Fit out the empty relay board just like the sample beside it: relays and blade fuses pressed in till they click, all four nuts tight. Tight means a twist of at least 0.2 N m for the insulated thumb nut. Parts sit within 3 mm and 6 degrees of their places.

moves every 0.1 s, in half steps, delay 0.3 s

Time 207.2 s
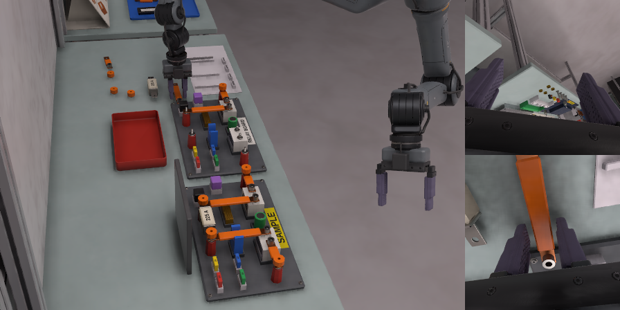C538 R463771678503600491598499521036e461637724 L607717488507586449582466454094e649698588

R500500500
hold
hold
hold
hold
R500494500
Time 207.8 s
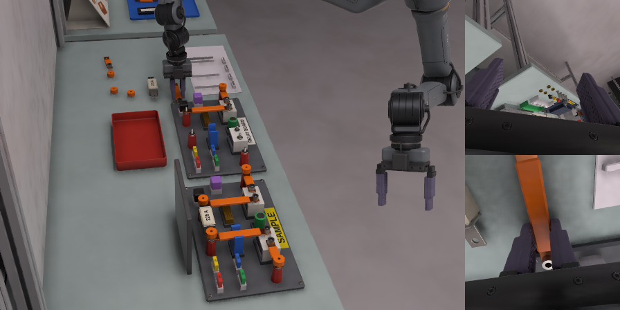C538 R463772678503600491598499521022e461637724 L607717488507586449582466454094e649698589

R502464498500496500500
R505432491500490500500
R515420472501474504500
R530424450502456504500
R543440426502446504500
R551456413503440506500
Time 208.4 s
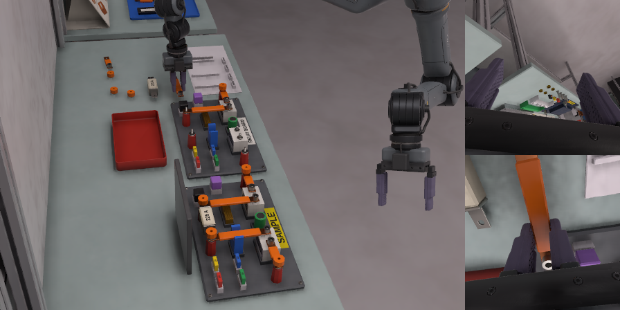C538 R464762677503600491596500527022e463633728 L607717488507586449582466454094e649698589

R558470404503438506500
R560478402502438504500e457530401
R558482402502438504500e459528382
R558486402502438504500e465526371
R560492400502438504500
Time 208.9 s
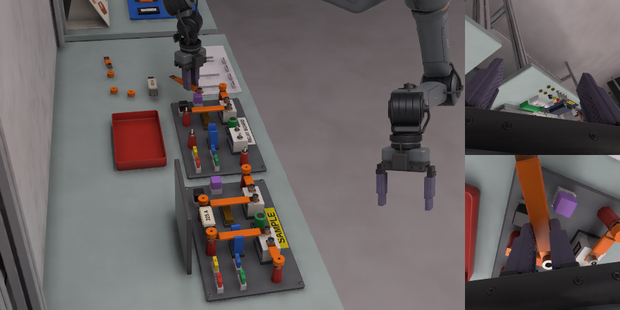C538 R477748654502600494568503573022e458634720 L607717488507586449582466454094e649698588

R560498400502438504500
R560504402502438504500
R559512406504440501500
R548518421504450501500e523518382
R535520441502462502500e522512417
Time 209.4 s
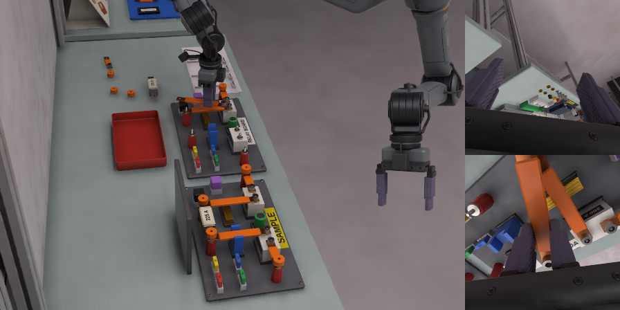C538 R493746627501600498515502599022e451642684 L607717488507585449582466454094e649698588

R518516467500478500500e515508456
R508508487500490500500
hold
hold
hold
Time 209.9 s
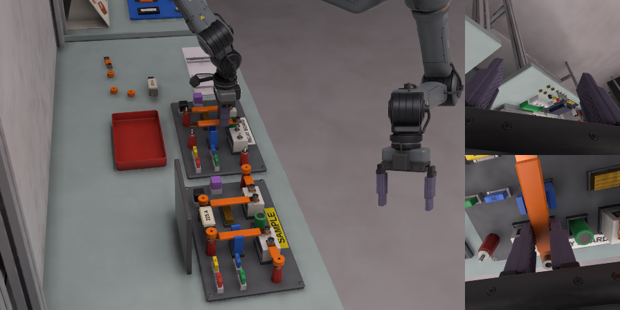C538 R503751611500600500478500598022e456647656 L607717488507586449582466454094e649698588

hold
R500510502
R498520502
R498522502
R500518500
R500516500
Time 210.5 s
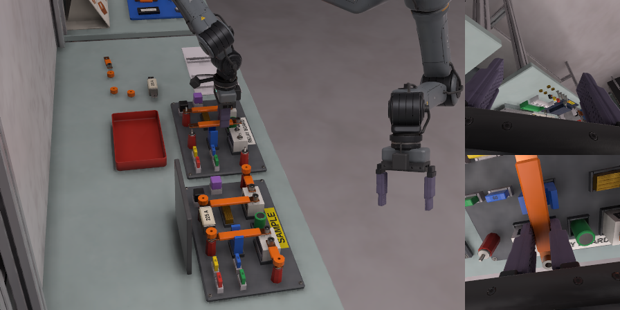C538 R503751611500600500478500597022e456648656 L607717488507586449582466454094e649698588

R500516500
R500516500
R500516500
hold
R500510500
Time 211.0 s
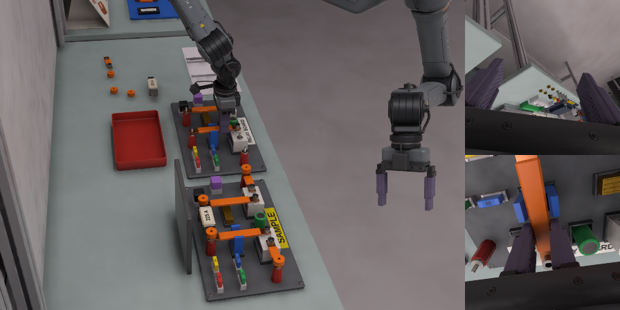C538 R503757611500600500478500598022e457651656 L607717488507586449582466454094e649698588

hold
hold
R500506500500500500512
R500502500
R500500500
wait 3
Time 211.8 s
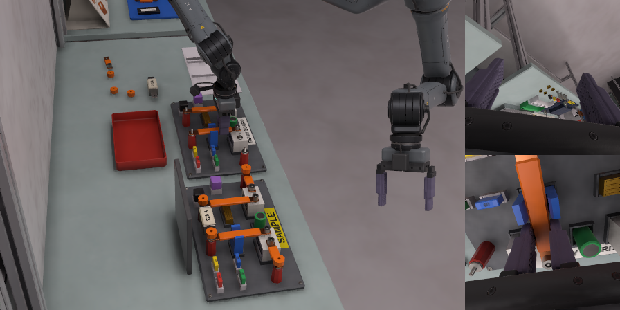C538 R503758611500600500478499598022e458651656 L607717488507586449582466454094e649698589

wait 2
R498470502498500500512
R495444507498502500500
R479444523500510500500
R465458543502518500500
R448476567502532500500
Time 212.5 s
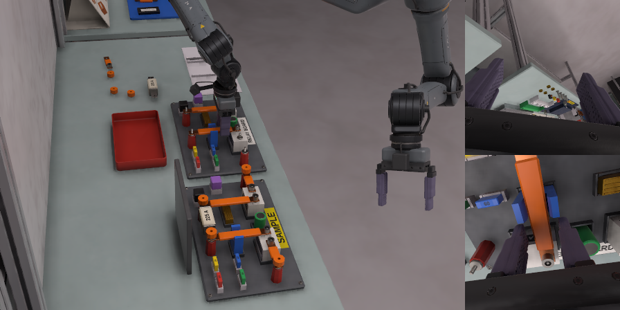C538 R503755611500600500478500598046e457650657 L607717488507586449582466454094e649698588

R434490581500544500500e478472612
R429502590500550498500e489474620
R429508590500552500500e497476621
R429512590500552500500
R429514588500550500500
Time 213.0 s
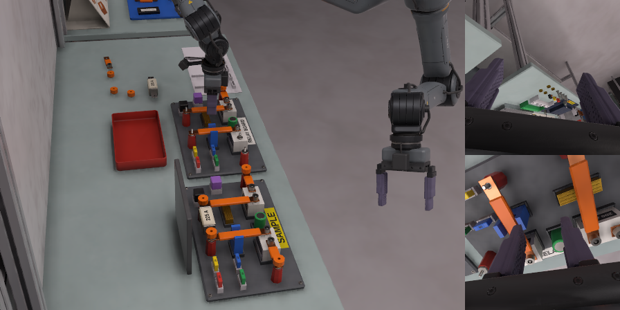C538 R492745625500600500502500600046e451642676 L607717488507586449582466454094e649698589

R429516588500550500500
R428518586500550500500
R428520586500550500500
R428522586500550500500
R431524588500550500500
